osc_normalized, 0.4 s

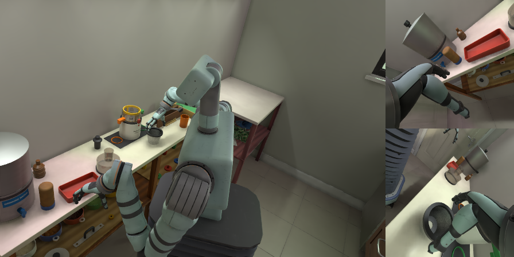R 314 -484 94, 1 2 -100, 56 83 3, 81, tips 13 -19 99, 18 97 100, 3 99 100. L 379 141 125, 0 0 -100, -100 0 0, 81, tips 13 10 103, 18 -89 104, 3 -89 105. Base. Camera 75 776 883, 3 -86 -50, -97 -14 19

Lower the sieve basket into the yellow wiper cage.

[0.006, 0.001, -0.038, 0.000, 0.000, 0.000, -1.00, 0.000, 0.000, 0.000, 0.000, 0.000, 0.000, 0.000, 0.000, 0.000, 0.000, 0.000, 0.000, 0.000, 0.000, 0.000, -1.00, 0.000, 0.000, 0.000, 0.000, 0.000, 0.000, 0.000, 0.000, 0.000, 0.000, 0.000, 0.000]
